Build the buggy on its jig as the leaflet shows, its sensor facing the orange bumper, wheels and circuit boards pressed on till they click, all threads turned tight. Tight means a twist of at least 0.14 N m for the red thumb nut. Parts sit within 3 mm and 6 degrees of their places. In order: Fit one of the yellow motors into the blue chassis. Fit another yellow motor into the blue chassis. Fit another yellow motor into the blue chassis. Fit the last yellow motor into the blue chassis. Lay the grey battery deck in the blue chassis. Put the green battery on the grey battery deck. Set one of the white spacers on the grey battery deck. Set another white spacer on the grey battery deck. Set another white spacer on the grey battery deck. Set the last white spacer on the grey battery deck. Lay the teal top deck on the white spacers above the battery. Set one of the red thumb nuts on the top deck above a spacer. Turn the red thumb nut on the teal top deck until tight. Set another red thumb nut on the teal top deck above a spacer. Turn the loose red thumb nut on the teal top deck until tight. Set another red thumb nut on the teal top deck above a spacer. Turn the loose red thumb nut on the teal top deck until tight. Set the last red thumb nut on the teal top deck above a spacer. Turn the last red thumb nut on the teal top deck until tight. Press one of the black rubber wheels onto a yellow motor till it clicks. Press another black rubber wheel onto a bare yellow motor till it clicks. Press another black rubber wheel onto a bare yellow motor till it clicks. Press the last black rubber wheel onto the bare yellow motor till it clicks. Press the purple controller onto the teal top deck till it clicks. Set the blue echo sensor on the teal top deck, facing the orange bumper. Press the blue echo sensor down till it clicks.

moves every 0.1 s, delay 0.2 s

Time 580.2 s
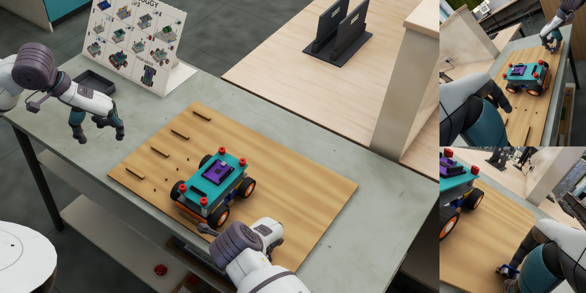C547 R522780416506600507568491573007t522538653i524577655m509554593e551736287 L418735474499600501401499487048t522489653i521396655m508445593e292732471

Ri500496500
Rt500503501i500501500
Rt500503501i500501500
Rt500504500
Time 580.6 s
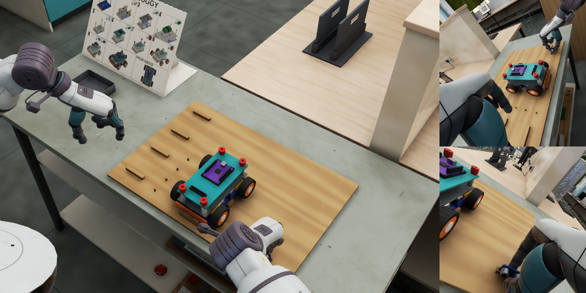C547 R522780416506600507568491573002t521541653i524574655m509554593e551736287 L418735474499600501401499487048t522489653i521396655m508445593e292732471

Rt500506500
Rt500502500i500499500
Rt501505498i501494498m500500498
Rt501508497i502489497m500499496
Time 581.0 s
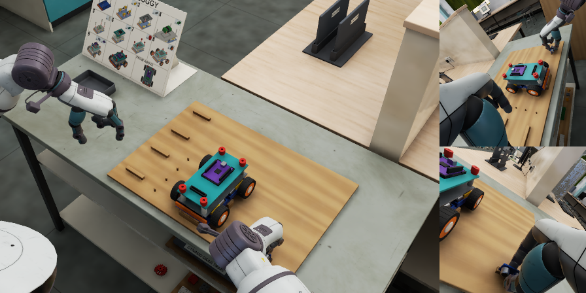C547 R522780416506600507568491573000t521544654i524575655m509554593e551736287 L418735474499600501401499487048t522489653i521396655m508445593e292732471

Rt501511496i502487496
Rm500500496
Rm500500496
Rm500500496
